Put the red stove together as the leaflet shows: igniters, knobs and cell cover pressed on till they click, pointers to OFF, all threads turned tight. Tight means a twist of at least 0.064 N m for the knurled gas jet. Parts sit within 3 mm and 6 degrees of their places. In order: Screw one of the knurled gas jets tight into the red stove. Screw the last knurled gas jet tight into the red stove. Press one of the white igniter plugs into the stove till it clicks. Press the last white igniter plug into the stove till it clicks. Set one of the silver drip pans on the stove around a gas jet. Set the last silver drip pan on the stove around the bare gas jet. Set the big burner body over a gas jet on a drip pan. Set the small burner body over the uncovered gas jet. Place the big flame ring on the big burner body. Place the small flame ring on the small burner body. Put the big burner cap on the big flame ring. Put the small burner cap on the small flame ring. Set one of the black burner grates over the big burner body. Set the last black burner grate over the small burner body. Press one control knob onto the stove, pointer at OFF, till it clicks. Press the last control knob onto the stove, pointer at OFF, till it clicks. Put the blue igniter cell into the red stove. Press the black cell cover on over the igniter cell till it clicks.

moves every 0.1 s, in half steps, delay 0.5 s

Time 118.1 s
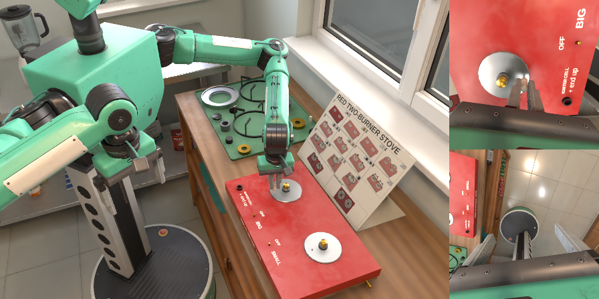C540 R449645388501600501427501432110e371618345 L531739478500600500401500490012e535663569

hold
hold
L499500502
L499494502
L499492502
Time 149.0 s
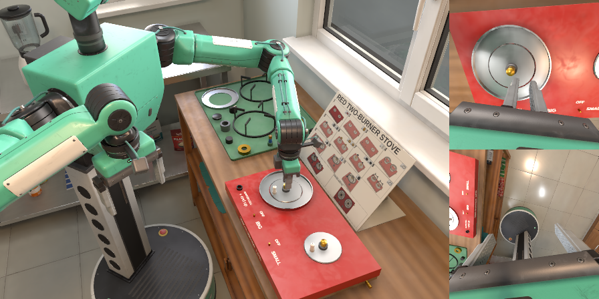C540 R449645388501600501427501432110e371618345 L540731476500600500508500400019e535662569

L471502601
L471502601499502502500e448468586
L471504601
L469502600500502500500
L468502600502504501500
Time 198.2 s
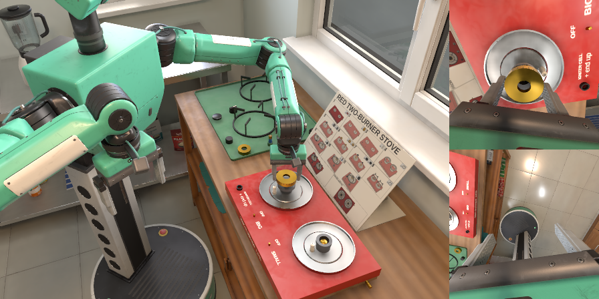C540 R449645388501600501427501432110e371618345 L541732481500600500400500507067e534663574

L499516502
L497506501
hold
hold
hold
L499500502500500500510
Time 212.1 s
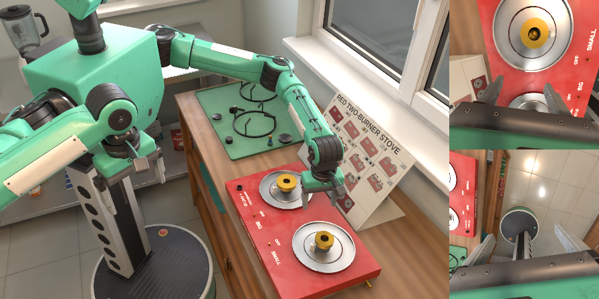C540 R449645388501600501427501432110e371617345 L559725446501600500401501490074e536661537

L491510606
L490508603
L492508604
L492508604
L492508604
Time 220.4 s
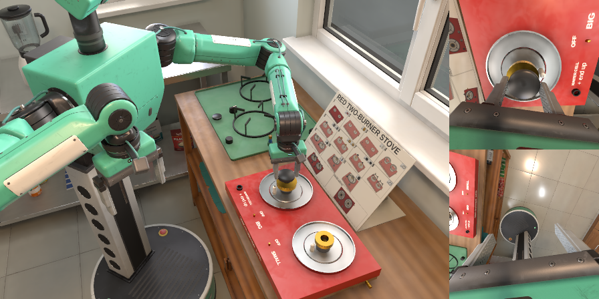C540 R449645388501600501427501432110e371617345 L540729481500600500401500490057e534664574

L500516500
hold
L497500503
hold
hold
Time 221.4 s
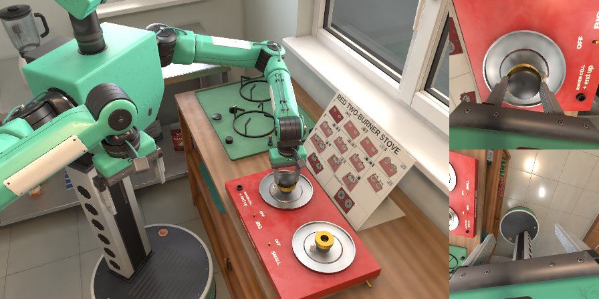C540 R449645388501600501427501432110e371617345 L541735481500600500401500490057e533667574

L499476502
L497456507500498500492
L490446531500492500500e501470527
L484450559500482500500
L480474583499474502500
L476500597499472502500
L473512602500470500500
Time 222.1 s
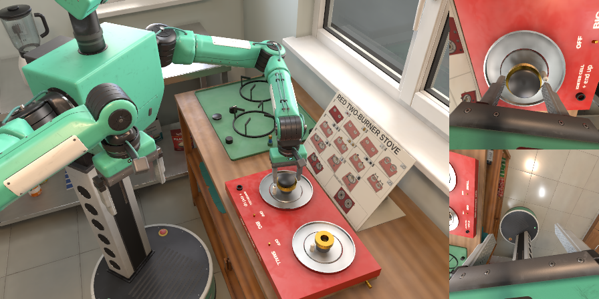C540 R449645388501600501427501432110e371617345 L541733481500600500401500490068e533666574

L474512600500470500500
L472512599502470501500
L470512599502468501500
L469512598500468500500
L468510600500470500500
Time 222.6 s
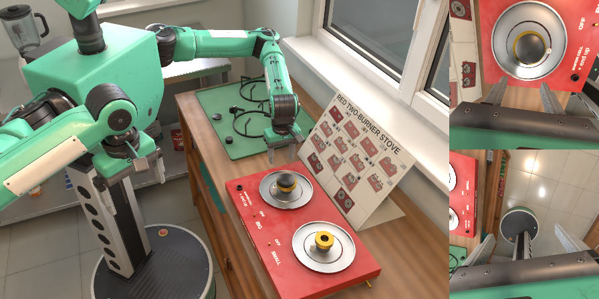C540 R449645388501600501427501432110e371618345 L537724498500600499404500472060e529660591

L469510598500470500500
L467512597500470500500
L466512594499470502500
L465512596499470502500
L462512597502470501500
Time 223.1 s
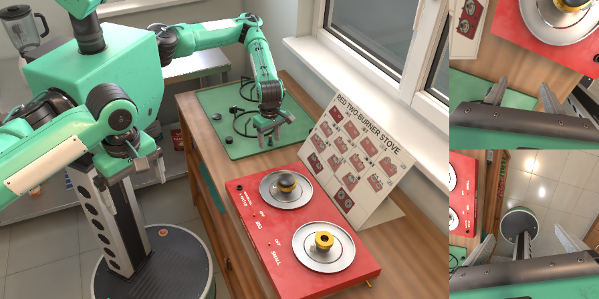C540 R449645388501600501427501432110e371618345 L529728525500600500417500445060e514655616

L459510594502470501500
L458510593500468500500e422446537
L458510591500470500500
L456512592500470500500
L451512592500468500500
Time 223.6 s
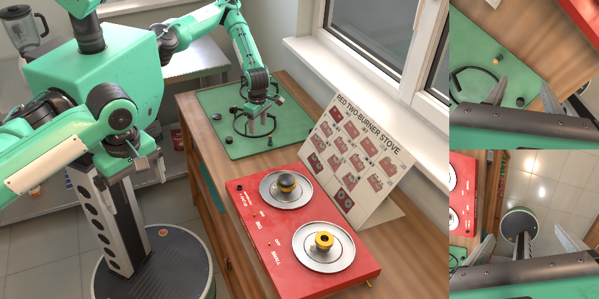C540 R449645388501600501427501432110e371618345 L521731552500600499436500423060e493642636

L449512589500468500500e428448513
L446510585500470500500e430454508
L442510583500470500500e435454503
L435512580500470500500e442458498
L430512576500470500500e443464496
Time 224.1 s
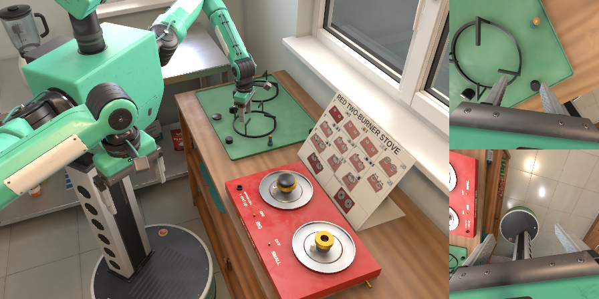C540 R449645389501600501427501432110e371618345 L510735578500600500461500408060e472626645

L427516568500470500500e450474495
L436536550500476500500e473500501
L447554533500482500500e492528507
L473552516500490500500
L491540505
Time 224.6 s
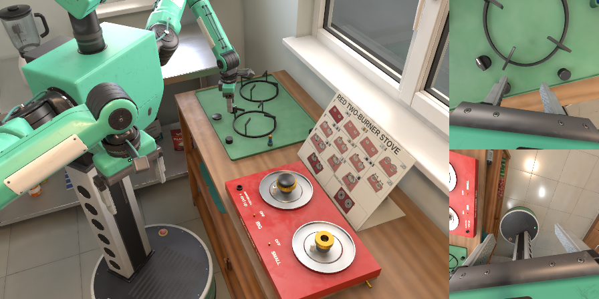C540 R449645389501600501427501432110e371617345 L494738602500600500490500401060e453612647

L497522501
hold
hold
hold
hold
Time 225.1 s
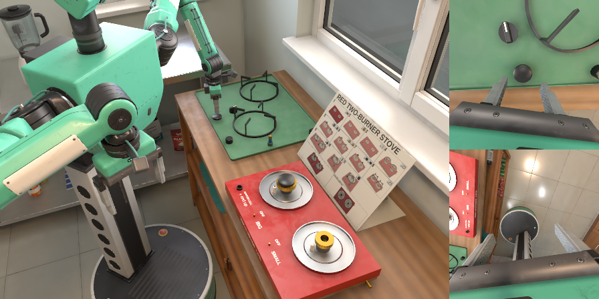C540 R449645388501600501427501432110e371618345 L479749614501600499510499401060e446613648

hold
L498500499
hold
hold
L498498499
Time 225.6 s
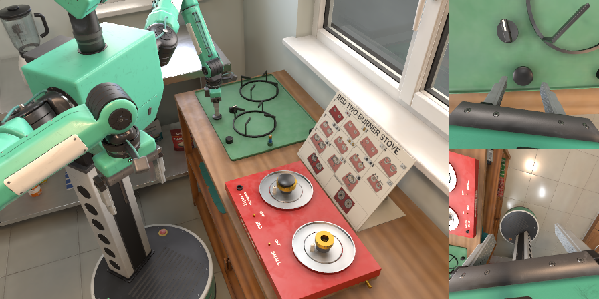C540 R449645388501600501427501432110e371618345 L479752614500600500510500401060e448616648

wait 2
L499518502
L500536504502498501500
L500540504
L499534502
L497520501
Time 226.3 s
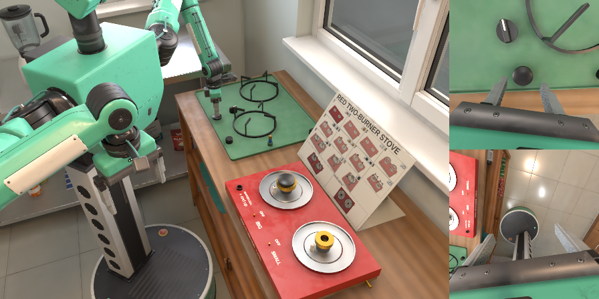C540 R449645389501600501427501432110e371618345 L479752614500600500510500400060e448616648

hold
hold
L498498499501500498460
L498498499501500498460
L499498502500500500460
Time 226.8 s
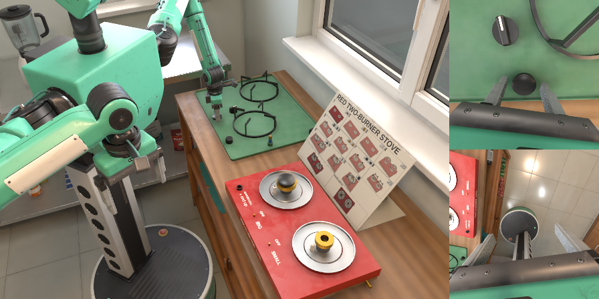C540 R449645389501600501427501432110e371618345 L480761615500600500511500401060e453623649

L499498502500500500490
L498496499500500500490
L498482499500500500490
L498468499
L496464498
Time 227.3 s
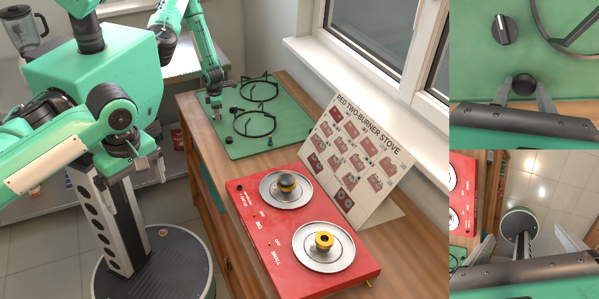C540 R449645389501600501427501432110e371618345 L479761615501600501511501401043e453624649

L496468500e477476498
L497480501
hold
hold
hold
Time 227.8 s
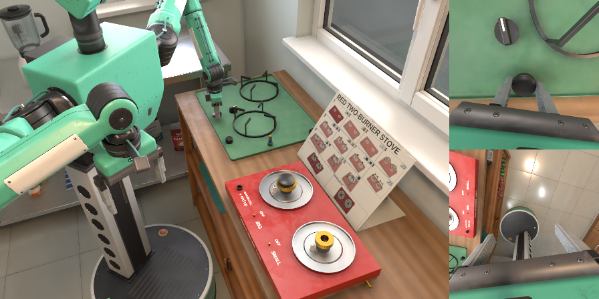C540 R449645389501600501427501432110e371617345 L479757615500600501511501401043e452621649

L501474498
L508450493
L529438480
L553438465498500499500e501478494
L570456448e520508500
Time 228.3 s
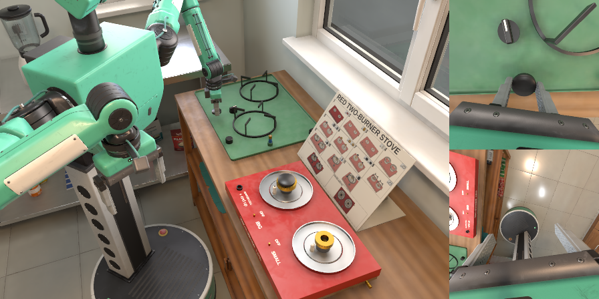C540 R449645389501600501427501432110e371617345 L479753615500600501511501401043e448617649

L575478437e544536505
L573486428e557548504
L568486423e564550500
L562486418e571552495
L559486415e575554490
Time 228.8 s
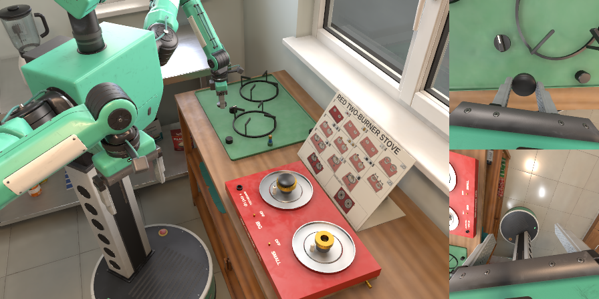C540 R449645388501600501427501432110e371617345 L488740609500600500511500401043e447610647

L553488412
L551488411500502500500
L548486410
L545486406
L543486405
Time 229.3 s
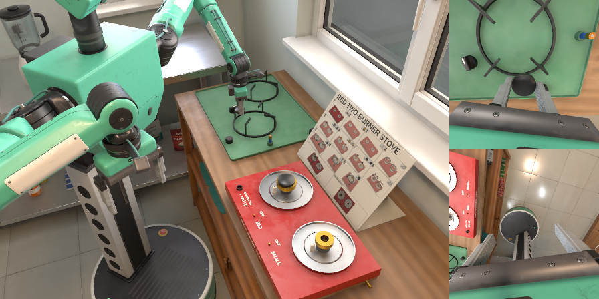C540 R449645389501600501427501432110e371618345 L508737588500600500511500401043e462622647

L541486406
L539486406
L536486402
L533488403e579538428
L533486403e576528425
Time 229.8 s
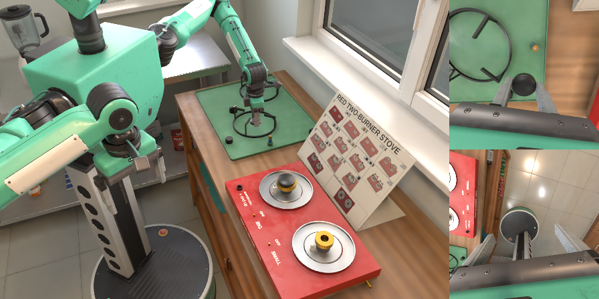C540 R449645389501600501427501432110e371618345 L522734562500600500510500401043e485637641

L533486403
L531486402
L531486400
L528486401
L528486401
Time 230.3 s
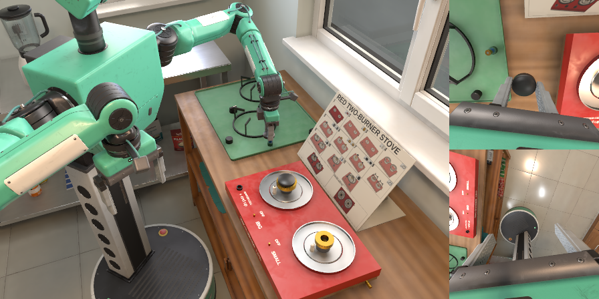C540 R449645388501600501427501432110e371617345 L533731535500600500511500401043e507650624

L528486401
L526486400e540508402
L523486401e535504399
L523484401e529504399
L523486401
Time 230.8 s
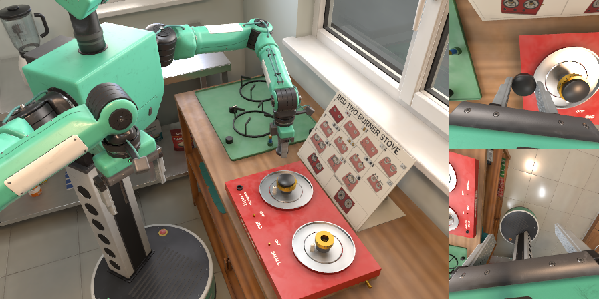C540 R449645388501600501427501432110e371618345 L542728508500600500510500401043e524657601

L524486399
L523486401
L522486400
L520486399
L520486399e495488390
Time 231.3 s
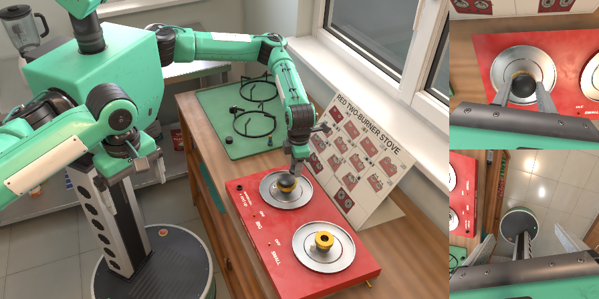C540 R449645388501600501427501432110e371617345 L549724479499600500511500401043e535659574

L522486400
L522484400
L518490403
L516514417
L514536436
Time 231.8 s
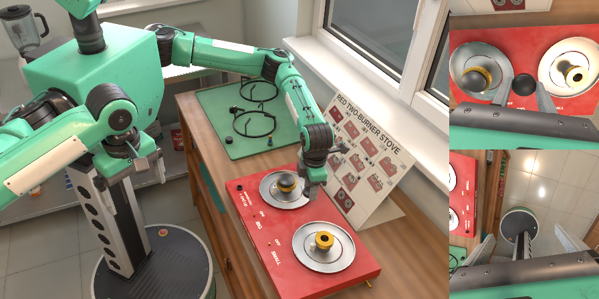C540 R449645388501600501427501432110e371617345 L555721451499600500511500401043e537660546

L509544467
L504540491
L502524505
hold
hold
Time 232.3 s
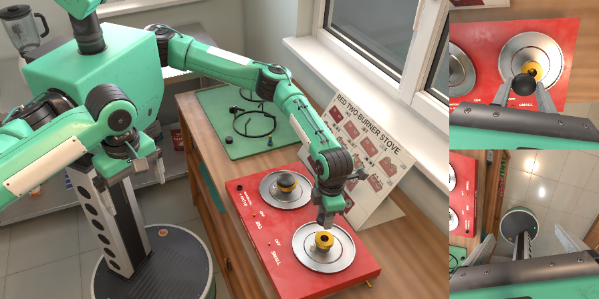C540 R449645388501600501427501432110e371617345 L560722424499600500511501401043e531658515

hold
hold
hold
L499498506
L498496508
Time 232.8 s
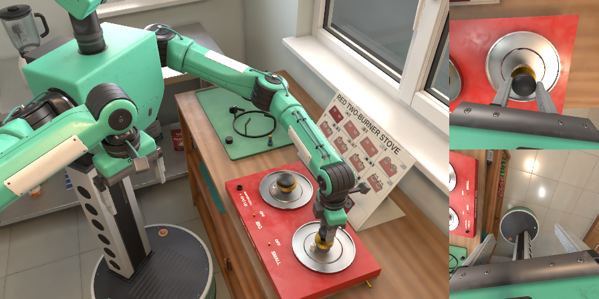C540 R449645388501600501427501432110e371617345 L561729421500600500511500401043e527662508

hold
hold
hold
L497512503
L497526503
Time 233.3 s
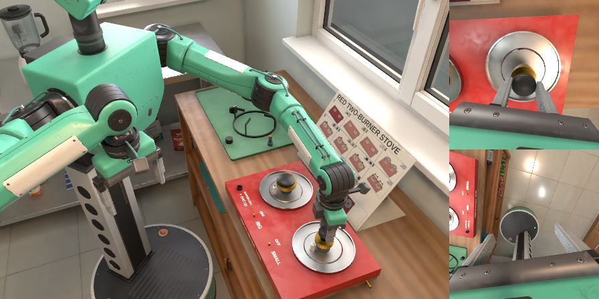C540 R449645388501600501427501432110e371617345 L561729422500600500510500401043e527662508

L497528503
L497518501
L497508501
L498500504
hold
hold
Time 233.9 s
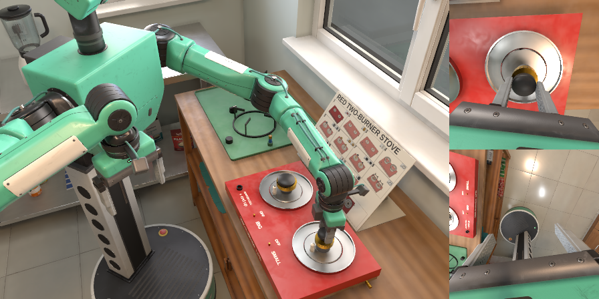C540 R449645388501600501427501432110e371617345 L561732422500600500510500401043e527664508

L498500504500500500511
hold
hold
L498498504
L498494504
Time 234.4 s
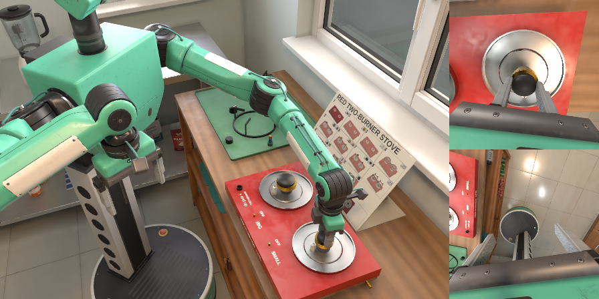C540 R449645388501600501427501432110e371617345 L561735422500600500510500401043e526665508

L498476504e503482497
L498452508500500500472
L495432526500502500500
L490428550500504500500
L488450578500506500500
L486482599500508500500
L484498607499510502500e525502608
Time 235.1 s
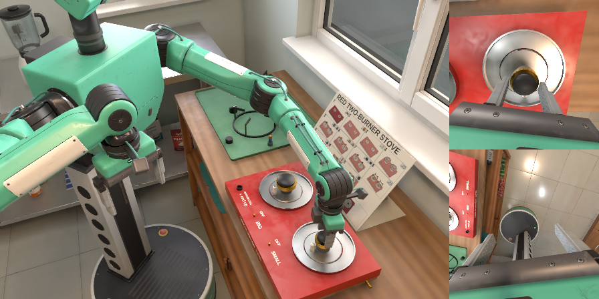C540 R449645388501600501427501432110e371617345 L561734422500600500511500401054e526664508

L482502606499510502500e518500605
L482502606502510501500e510502603
L482502606502510501500e504502603
L484502607502510501500e498500600
L484502607502510501500e493500598
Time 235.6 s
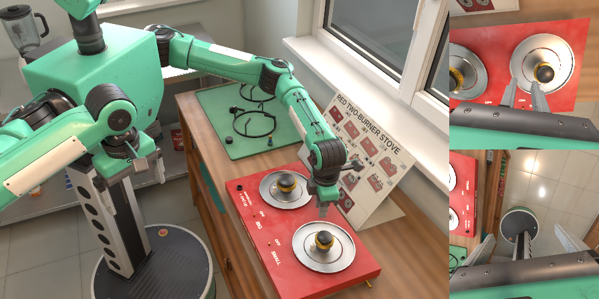C540 R449645388501600501427501432110e371617345 L558720437501600500506500400026e535659528

L482502606499510502500e488496598
L482502606499510502500e483494595
L483502604502510501500e477494593
L483500604502510501500e473490593
L483502604500510500500e467490592
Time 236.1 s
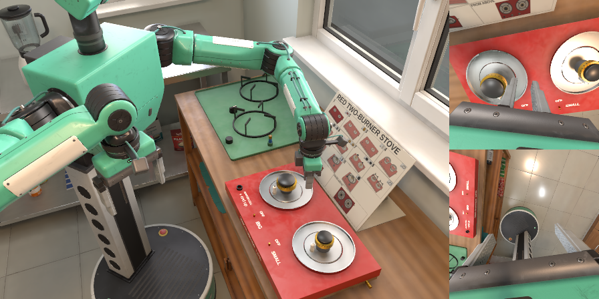C540 R449645388501600501427501432110e371617345 L554721466501600500496500400026e537658558

L483500604500508500500e460488592
L481500604500508500500e457480588
L481502604502510501500
L484500603501510503500
L484500603499510502500
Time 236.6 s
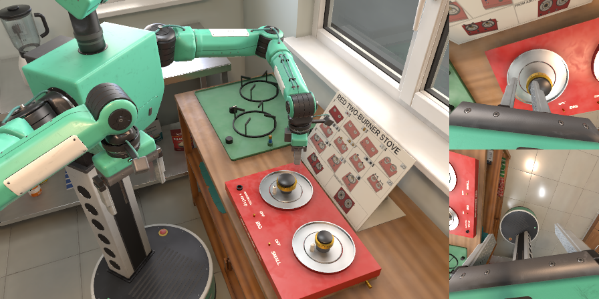C540 R449645388501600501427501432110e371618345 L550721494500600500487500401026e532656586

L482500602500510500500
L482500602502510501500
L482500602502508501500
L482502602500508500500
L482502602500510500500
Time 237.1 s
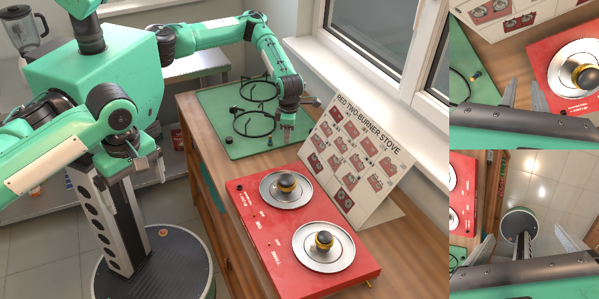C540 R449645388501600501427501432110e371618345 L546722523500600500478500403026e519651611

L483500604500510500500
L482500602500510500500
L482500602500510500500
L481500599500508500500
L484504598502508501500
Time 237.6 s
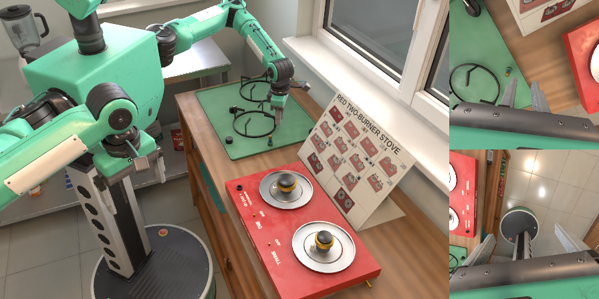C540 R449645389501600501427501432110e371618345 L541722551500600500469500405026e499644632

L486526584502508501500e455486517
L489548563500506500500e476496509
L495550535
L497540512
L498520499
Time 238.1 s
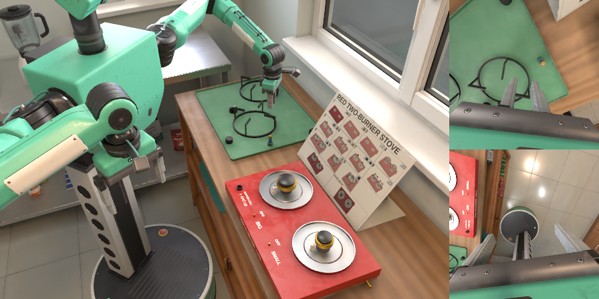C540 R449645389501600501427501432110e371618345 L537723580500600499460499408026e477634644

hold
hold
L497498501
L497502501
L498520499501502498500
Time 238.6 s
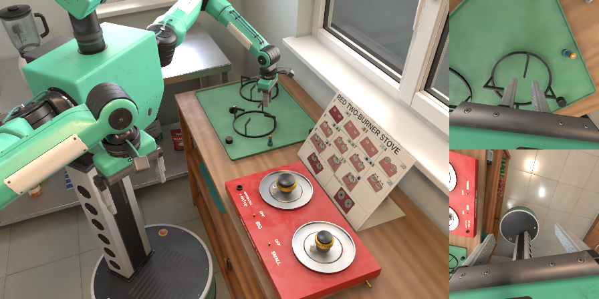C540 R449645389501600501427501432110e371618345 L535733594500600499456499410026e472632646

L499538497
L500548496
L499550497503500499500
L496542498
L497532501
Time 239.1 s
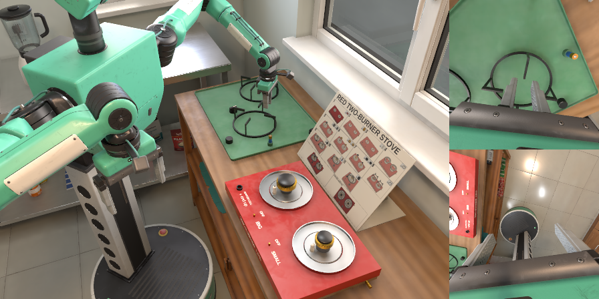C540 R449645389501600501427501432110e371618345 L535735594500600500456500410026e473632645

L498518499
L498504499
hold
L497498501500500500474
hold
